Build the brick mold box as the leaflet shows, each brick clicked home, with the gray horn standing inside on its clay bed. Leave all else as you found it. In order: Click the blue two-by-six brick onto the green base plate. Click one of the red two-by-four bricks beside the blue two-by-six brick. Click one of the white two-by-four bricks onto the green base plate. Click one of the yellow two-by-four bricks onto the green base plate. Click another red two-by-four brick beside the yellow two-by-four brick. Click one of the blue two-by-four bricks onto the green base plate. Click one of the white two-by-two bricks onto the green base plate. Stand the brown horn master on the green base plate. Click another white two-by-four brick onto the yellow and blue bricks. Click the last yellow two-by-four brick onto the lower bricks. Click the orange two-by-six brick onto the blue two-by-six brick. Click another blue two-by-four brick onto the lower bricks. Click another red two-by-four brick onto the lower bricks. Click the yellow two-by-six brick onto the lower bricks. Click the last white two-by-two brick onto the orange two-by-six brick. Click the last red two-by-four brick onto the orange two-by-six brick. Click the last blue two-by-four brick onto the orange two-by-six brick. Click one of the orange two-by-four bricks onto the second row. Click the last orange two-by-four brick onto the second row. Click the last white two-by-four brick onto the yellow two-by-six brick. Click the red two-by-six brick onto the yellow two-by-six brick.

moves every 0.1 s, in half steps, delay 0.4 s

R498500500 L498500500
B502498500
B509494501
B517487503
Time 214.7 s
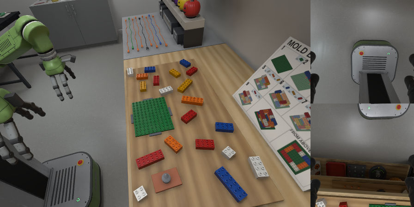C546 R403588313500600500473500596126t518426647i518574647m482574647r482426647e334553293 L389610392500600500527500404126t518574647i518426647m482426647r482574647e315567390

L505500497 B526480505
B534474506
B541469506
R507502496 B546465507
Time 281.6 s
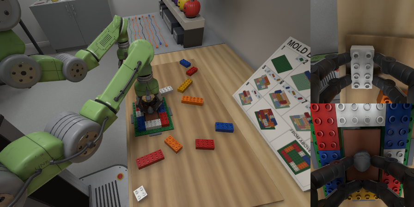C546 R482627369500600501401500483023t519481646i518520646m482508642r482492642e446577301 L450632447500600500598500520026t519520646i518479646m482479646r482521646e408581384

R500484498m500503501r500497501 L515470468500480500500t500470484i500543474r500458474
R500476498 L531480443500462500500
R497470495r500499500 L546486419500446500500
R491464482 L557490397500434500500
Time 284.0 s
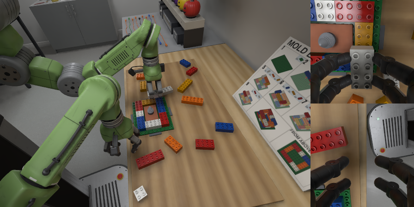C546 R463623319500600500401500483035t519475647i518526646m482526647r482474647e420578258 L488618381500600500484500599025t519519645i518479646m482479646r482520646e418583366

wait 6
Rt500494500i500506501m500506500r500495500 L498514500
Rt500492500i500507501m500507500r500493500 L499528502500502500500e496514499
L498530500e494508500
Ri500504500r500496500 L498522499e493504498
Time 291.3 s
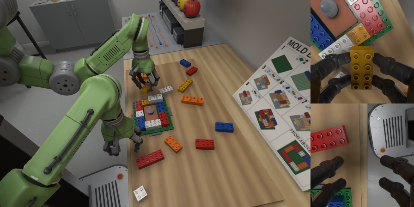C546 R463623320500600500401500483051t519467647i518533647m482533647r482467647e420578258 L481615386500600501414500552025t518520645i518479646m482479646r482520646e412581366

L520512433498546499500
L513516460498528499500
L507514478498516499500
L502508491
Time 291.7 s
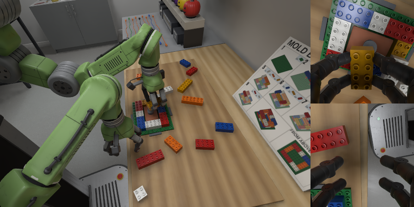C546 R463623320500600500401500483051t519467647i518533647m482533647r482467647e420578258 L490615361499600501459498591025t518520645i518479646m482479646r482520646e418578361

hold
hold
hold
hold
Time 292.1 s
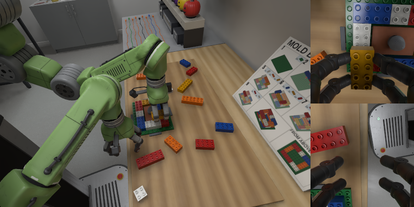C546 R463623320500600500401500483051t519467647i518533647m482533647r482467647e420578258 L493618350500600500483499598025t518520645i518479646m482479646r482520646e421580358

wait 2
L498516500499500502500
L498530500e500508502
L499530502e496506501
L498522500
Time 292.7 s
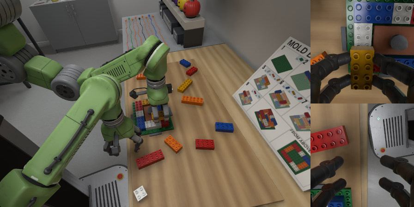C546 R463623320500600500401500483051t519467647i518533647m482533647r482467647e420578258 L493618350500600500483500599025t518520645i518479646m482479646r482520646e421580358

L498514500
L498510500
L496516501
L496524499
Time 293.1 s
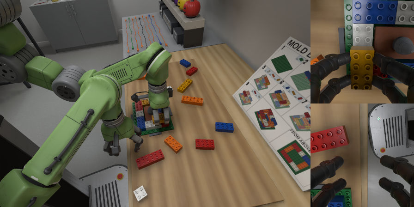C546 R463623320500600500401500483051t519467647i518533647m482533647r482467647e420578258 L493624350499600499483500599025t518520645i518479646m482479646r482520646e420581358

L494532500t500469484i500545472m500545472
L494538500t500469483r500455471
L494534501
L494534501
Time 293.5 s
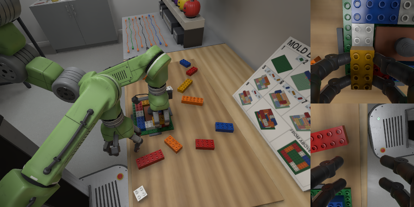C546 R463623320500600500401500483051t519467647i518533647m482533647r482467647e420578258 L493625350499600499483501599025t518520645i518479646m482479646r482520646e420583358

hold
hold
L496518501t500483494i500525490m500525490r500474490
L498506500t500500501i500501500m500501500r500499500
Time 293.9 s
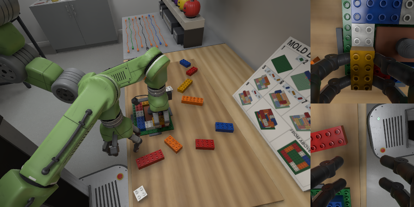C546 R463623320500600500401500483051t519467647i518533647m482533647r482467647e420578258 L493627350501600499483501599024t518520644i518479645m482479645r482520645e420584358

L498504500t500501500i500500501m500499500r500501500
L498502500t500501500i500499500m500499500r500501500
L498496500t500501499i500499500m500499500r500501500
L498488500t500502499i500499499m500499500r500502500
L498476499t500510500i500491500m500491500r500511500
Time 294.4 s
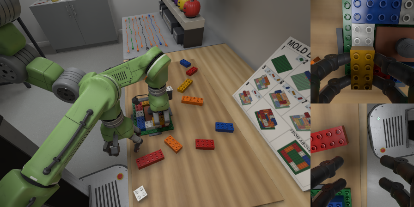C546 R463623320500600500401500483051t519467647i518533647m482533647r482467647e420578258 L493626350499600499483501599027t519521646i518478646m482478646r482521646e420583358

L498468500t500510501i500490500m500490500
L509470510500504500500t500507502i500492501m500492501r500508501
L524478521500508500500
L549488539500518500500t500501501
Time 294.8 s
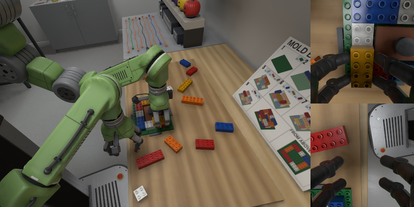C546 R463623320500600500401500483051t519467647i518533647m482533647r482467647e420578258 L493625350499600499483500599032t519523645i518476646m482476646r482523646e420583358

L572496558500526500500
L589500575500532498500
L594500582501534498500
L592506578501534498500
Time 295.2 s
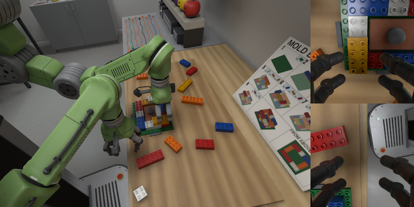C546 R463623320500600500401500483051t519467647i518533647m482533647r482467647e420578258 L497619353499600499488501599049t519532647i518467647m482467647r482533647e423579359

L581512570501530496500
L563516554501524496500
L547516542501518496500
L529518526501512496500
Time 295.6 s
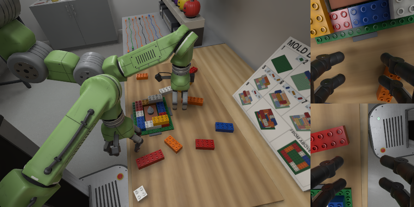C546 R464623320500600500401500483051t519467647i518533647m482533647r482467647e420578258 L516620369498600500511501599050t519533647i518467647m482467647r482533647e439573363

L516516513501506496500
L505512503
hold
hold
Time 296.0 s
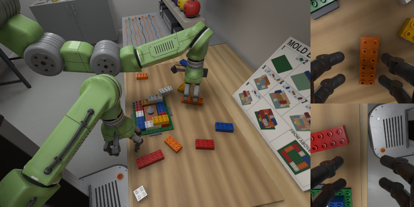C546 R463623320500600500401500483051t519467647i518533647m482533647r482467647e420578258 L529623380498600499527501596050t519533647i518467647m482467647r482533647e453567369

hold
L497524503t500497500i500503500m500503500r500497500
L497546503t500491500i500508500m500509500r500491500
L497538503t500488500i500512500m500512500r500488500
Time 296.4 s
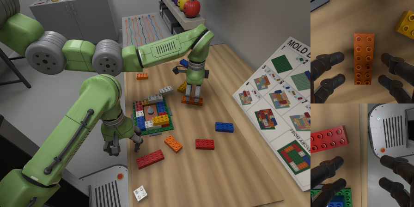C546 R463623320500600500401500483051t519467647i518533647m482533647r482467647e420578258 L530625381500600500528500596050t519533647i518467647m482467647r482533647e454567370

Lt500488500i500512500m500513500r500488500
Lt500495498i500507498m500507498r500493498
L496498499t500485494i500522491m500523491r500478491
Lt500473487i500538480m500538480r500462480
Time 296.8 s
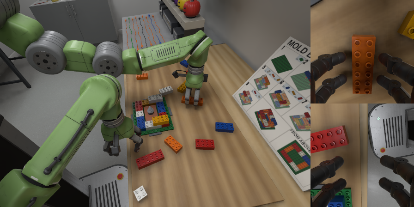C546 R463623320500600500401500483051t519467647i518533647m482533647r482467647e420578258 L530632381500600500528500596040t519527647i518471647m482471647r482528647e454569370

L498498500t500467483i500544474m500544473r500456473
L498488500t500467482i500545473m500545472r500455472
L496474499
L488462495500510500500r500457473
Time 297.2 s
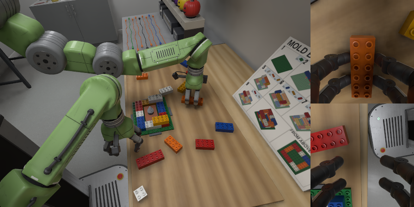C546 R463623320500600500401500483051t519467647i518533647m482533647r482467647e420578258 L530632381500600500528500596026t519521646i518478646m482479646r482521646e454569370

L474456488500522500500t500469483i500544473
L450452480500542500500
L427454471500564500500
L410464463500578502500
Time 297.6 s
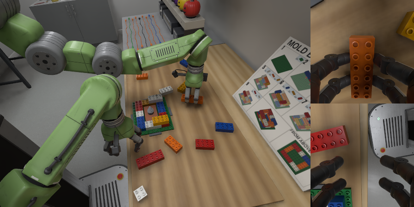C546 R464623320500600500401500483051t519467647i518533647m482533647r482467647e420578258 L530629381500600500529500596025t519519645i518479645m482479646r482520646e453569370

L405478460500584502500
L410490463499582504500
L420498466499574504500
L434500473500560502500
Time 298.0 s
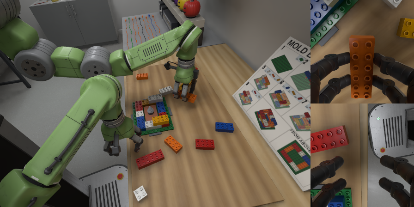C546 R463623320500600500401500483051t519467647i518533647m482533647r482467647e420578258 L518619376502600500561499579025t519519645i518479645m482479646r482520645e444571367

L450502480500544502500
Re500502500 L468506487499528502500e472490495
L482510492499516502500
hold
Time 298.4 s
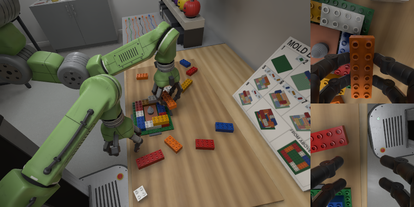C546 R463623320500600500401500483051t519467647i518533647m482533647r482467647e420578258 L502617370501600500592499540025t519519645i518479645m482479646r482520645e427572364

L496502499500502502500
hold
hold
hold
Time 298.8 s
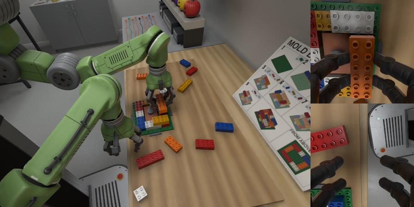C546 R463623320500600500401500483051t519467647i518533647m482533647r482467647e420578258 L495619366500600499599500517025t519519645i518479645m482479646r482520645e419572362

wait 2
L500510498
L501518498500502498500
L500516500
L498508500
